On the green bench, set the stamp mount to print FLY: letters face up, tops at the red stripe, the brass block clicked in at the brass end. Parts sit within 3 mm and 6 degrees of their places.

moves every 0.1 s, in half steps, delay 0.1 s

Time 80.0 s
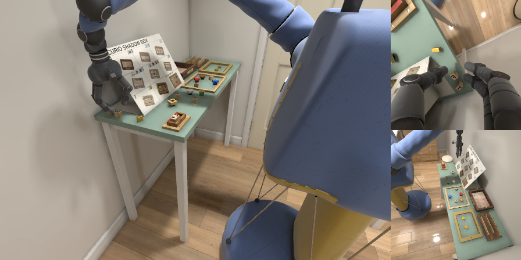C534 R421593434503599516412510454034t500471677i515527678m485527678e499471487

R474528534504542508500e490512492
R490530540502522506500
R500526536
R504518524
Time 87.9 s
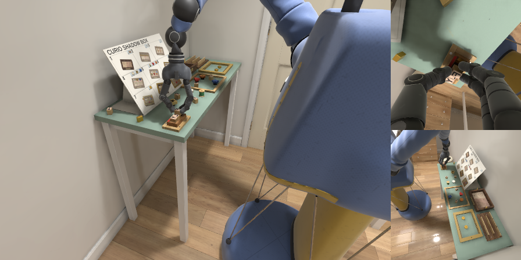C534 R483601440499598481600502508015t500480676i515515676m485519678e538455532

R500508496
R498504494
hold
R500500496
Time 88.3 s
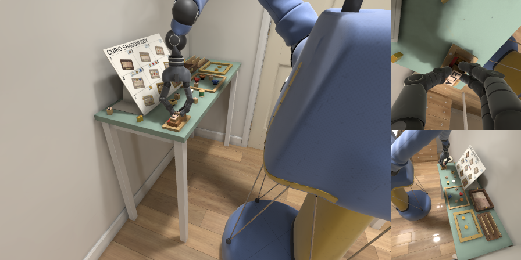C534 R483603439499598481600502507015t500480676i515515676m485519678e535456531

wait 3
Rt500504499m500493498
R500498498t500501499m500498499e502496498
Rt500499500i500501500m500501500e502496498
R502496496t500498500i500502500m500502500
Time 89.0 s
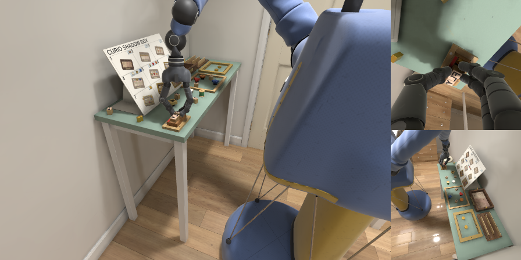C534 R483602439499598482600502507016t500479676i515515676m485520678e535455530

R502484496t500497500i500504500m500503500
R500470498t500499500i500501500m500500499
R498458498t500495500i500505500m500505500
R490452498502498502500i500507501m500506500
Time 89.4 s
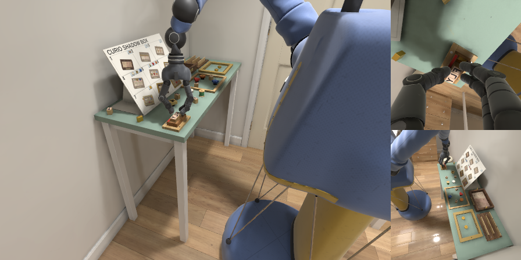C534 R483598439499598481600502507020t500477676i515517676m485522678e539453531

R466462496506492502500t500495500i500508502
R442480491510486500500i500507502m500503500e472482450
R416492489512482502500e455486430
R402496489514478502500t500499501e447490419
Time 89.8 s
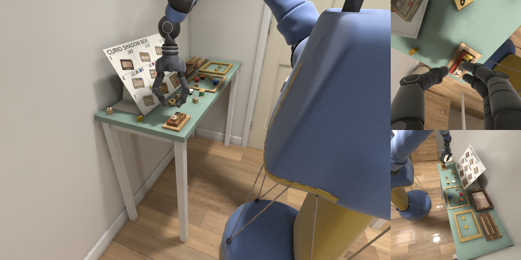C534 R476592439499599485599503513031t500472676i515524677m485527678e537450525

R400500491514478502500e443496413
R402504493514478502500
R416518493512480502500i500501500
R434534493510484502500e440534451
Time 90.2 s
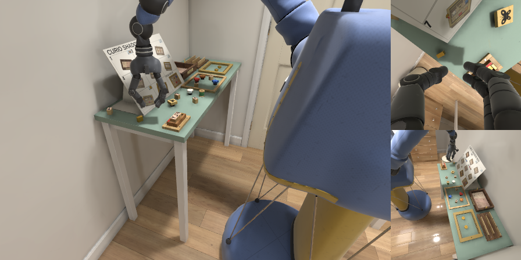C534 R452593438501600496595501531034t500471677i515526678m485527678e523449503

R460538496508490504500e448546488
R484532498
R498516498
R502504498
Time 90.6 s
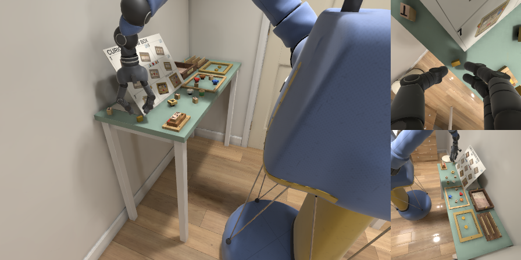C534 R444601437500600500593500537034t500471677i515527678m485527678e515456501

hold
hold
hold
hold
hold
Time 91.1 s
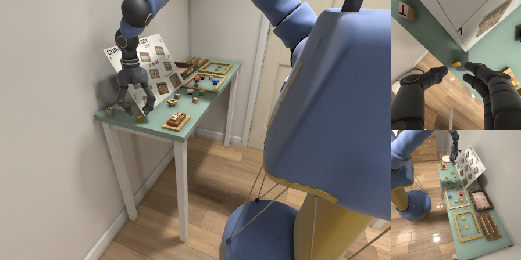C534 R444601437499600500593501537034t500471677i515527678m485527678e515456501

R500506496500498500500
R500516494500496498500t500503500i500497501m500497500
R500524496t500504499i500499500
R500526496t500503500i500498500
R500524496t500503499i500498499m500498499
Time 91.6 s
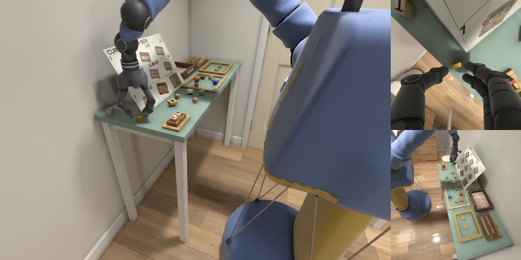C534 R444604437500600500592500539030t500473677i515526678m485526678e513458500

R500516498t500501500i500499500m500499500
R502506498t500499500
Rt500499500
hold
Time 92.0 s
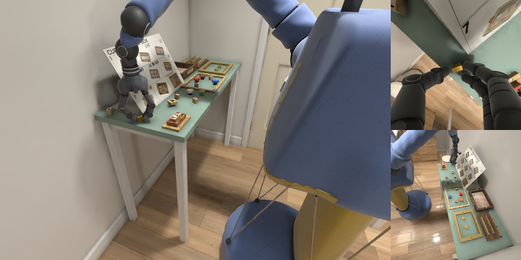C534 R444608437500600500592500539027t500474676i515525678m485524678e511460501

Rt500504500i500496500m500496500
R500498498i500495500m500495500
Rt500504500m500495500
Rt500504500i500495500m500495500
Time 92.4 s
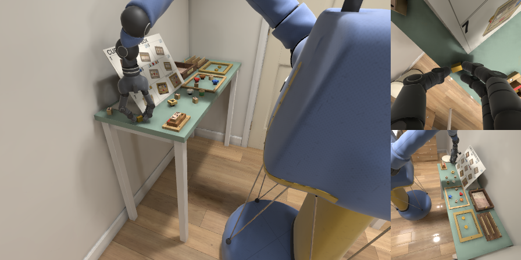C534 R443608437500600500592500539020t500478676i515521678m485520678e511460501

Rt500501500i500499500m500499500
Rt500504499i500497499m500498499
Rt500506497i500495498m500496498
Rt500507497
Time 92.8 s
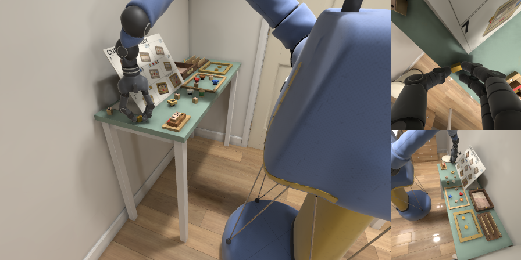C534 R443608437500600500592500539017t500479676i515520678m485517677e511460501

Rt500507498i500493498m500496499
hold
Rt500505499
Ri500492498m500499500
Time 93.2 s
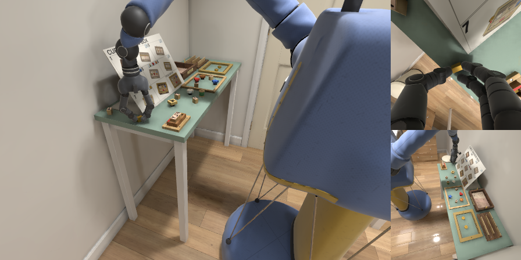C534 R443608437500600500592500539013t500481676i515521678m485513676e511460501

Rt500505498i500491497m500499500
hold
hold
R502482498
R502462498
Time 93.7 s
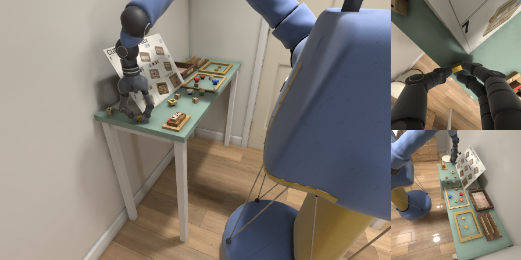C534 R444607437500600500592500539013t500481676i515520678m485513676e512460501

R502442498500498500500
R504432498500496500500e530464494
R512440500500486500500
R524456500502470502500
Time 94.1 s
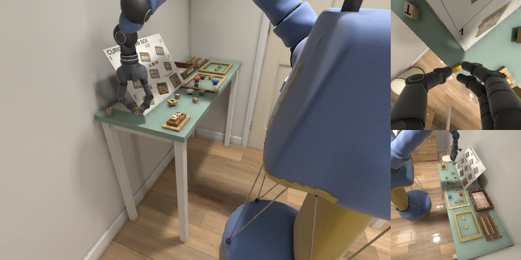C534 R444596437500600500591500542013t500481676i515520678m485512676e517454501

R540478504502450502500
R554492507502432502500
R566498509502420502500e532484524
R572496509502414500500e532488532
